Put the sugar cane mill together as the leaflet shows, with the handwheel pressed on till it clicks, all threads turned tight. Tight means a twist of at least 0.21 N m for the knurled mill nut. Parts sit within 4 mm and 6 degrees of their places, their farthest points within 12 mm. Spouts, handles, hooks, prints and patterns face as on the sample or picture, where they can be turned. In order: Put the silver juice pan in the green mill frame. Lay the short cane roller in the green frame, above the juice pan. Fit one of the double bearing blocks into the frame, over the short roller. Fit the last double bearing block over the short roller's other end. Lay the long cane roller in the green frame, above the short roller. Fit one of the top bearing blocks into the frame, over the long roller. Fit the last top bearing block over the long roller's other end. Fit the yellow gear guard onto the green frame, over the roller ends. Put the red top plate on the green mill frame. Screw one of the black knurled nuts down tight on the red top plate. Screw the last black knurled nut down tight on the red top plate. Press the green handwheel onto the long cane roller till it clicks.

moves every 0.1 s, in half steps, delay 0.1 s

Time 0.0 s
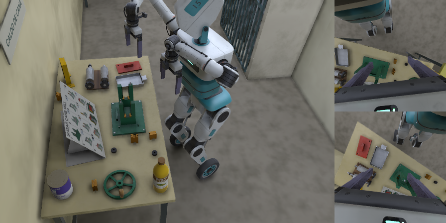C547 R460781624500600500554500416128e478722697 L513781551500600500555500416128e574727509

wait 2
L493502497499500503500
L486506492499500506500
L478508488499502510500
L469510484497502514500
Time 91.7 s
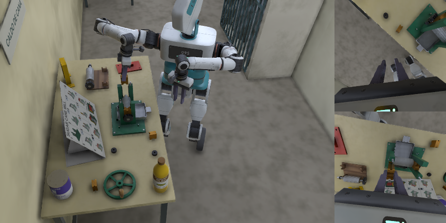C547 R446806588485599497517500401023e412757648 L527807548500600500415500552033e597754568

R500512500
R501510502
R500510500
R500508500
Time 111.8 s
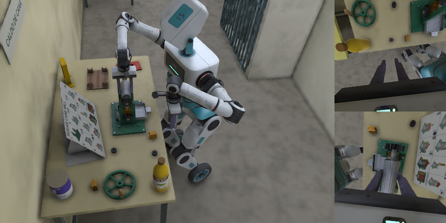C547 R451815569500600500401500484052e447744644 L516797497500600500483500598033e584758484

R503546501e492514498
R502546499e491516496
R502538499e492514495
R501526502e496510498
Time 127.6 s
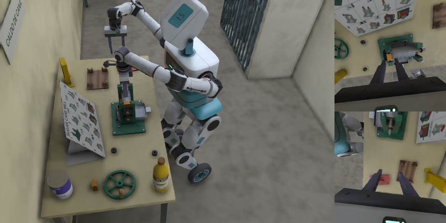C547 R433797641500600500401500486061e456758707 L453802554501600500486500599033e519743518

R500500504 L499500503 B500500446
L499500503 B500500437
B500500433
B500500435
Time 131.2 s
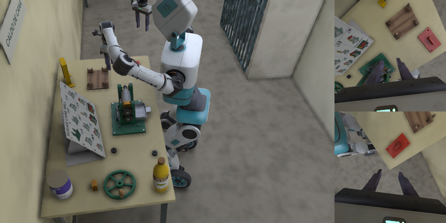C547 R468797710500600500415500552061e528758745 L426802608500600500527500596048e455742542

L499522397499462498500e528508414
L497520398498462501500
L497520398497462499500
L496522396499462498500
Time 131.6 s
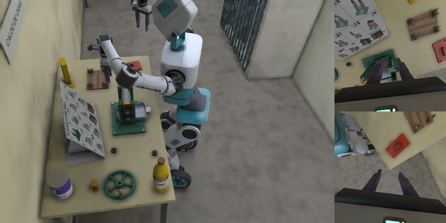C547 R468797710500600500415500552061e528758745 L425807586500600500498500600048e461744522

L496522396500462500500
L498522395498462501500
L499520397497464499500e542530438
L497520398499464498500e543530445
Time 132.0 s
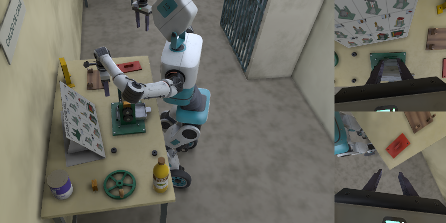C547 R468797709500600500415500552061e528758745 L425812563500600500470500595048e469751505

L497522398499462498500
L496522396498462501500
L496520396498462501500
L496520396497462499500
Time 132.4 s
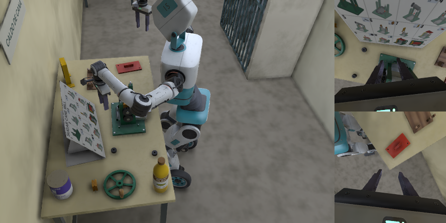C547 R468797710500600500415500552061e528758745 L424816540500600501444499583048e479760493

L497520398497462499500
L497522398498462501500
L496522396498462501500
L496522396497464499500
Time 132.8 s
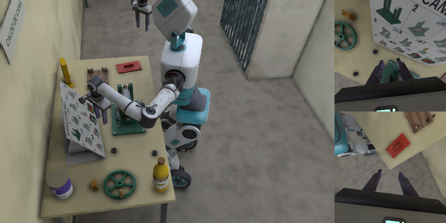C547 R468797710500600500415500552061e528758745 L423821517500600501422500563048e488771485

L497520398497462499500
L497520398498462501500
L496520396498462501500
L496522396500462500500
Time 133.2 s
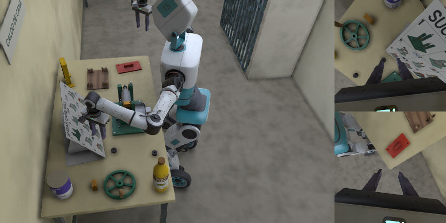C547 R468797710500600500415500552061e528758745 L423826495500600501407500538048e493779481

L495522397500462500500
L495520397497464499500
L495520397496464500500
L495520397498462501500
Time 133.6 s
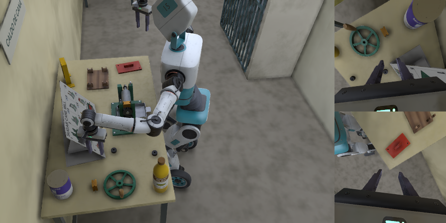C547 R468797710500600500415500552061e528758745 L422831472501600501401501510048e494781481

L495520397498462501500
L495524402497464502500
L493536422497472502500
L494548445498480501500
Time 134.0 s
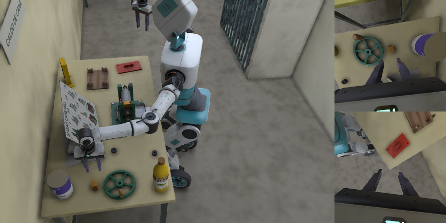C547 R468797710500600500415500552061e528758745 L422836450500600501402500482048e489778483

L494544471
L496532490
L497516499498500501500
hold
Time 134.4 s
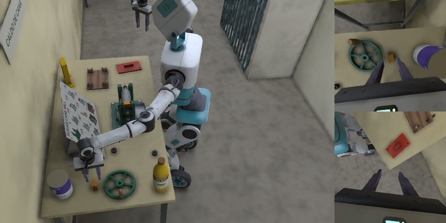C547 R468797710500600500415500552061e528758745 L422845445500600501403500476048e485779485

hold
hold
hold
L497508499
L496516500
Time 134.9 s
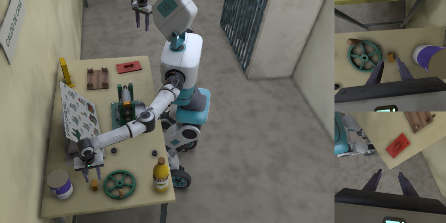C547 R468797710500600500415500552061e528758745 L421845445500600500403500476048e485779485

L497528499
L497536499
L497538499
L497534499
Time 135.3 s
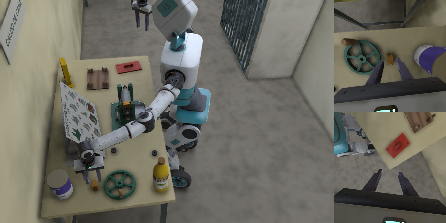C547 R468797710500600500415500552061e528758745 L421851445500600500403500476048e484780485

L500526500
L500520500
hold
hold
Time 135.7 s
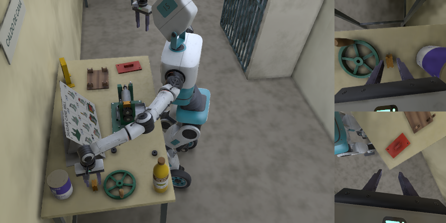C547 R468797710500600500415500552061e528758745 L420857445500600500403500476048e483782485

L500500500
L500500500500500500495
hold
hold
hold
